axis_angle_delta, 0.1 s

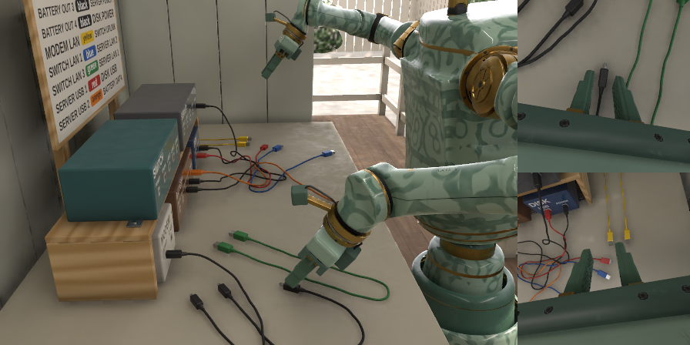R 480 -394 1047, 60 1 -80, 1 -100 -1, 31. L 447 347 857, 50 -27 -82, -49 -87 -1, 26. Base. Camera 508 1023 1324, 0 -92 -39, -100 1 -2

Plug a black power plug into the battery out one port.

right position: 0.0 0.0 0.0; rotation: -0.36 0.68 -0.63 0.1
left position: -0.1 -0.1 -1.5; rotation: -0.06 0.18 0.98 1.3
base: 0.0 0.0 0.0
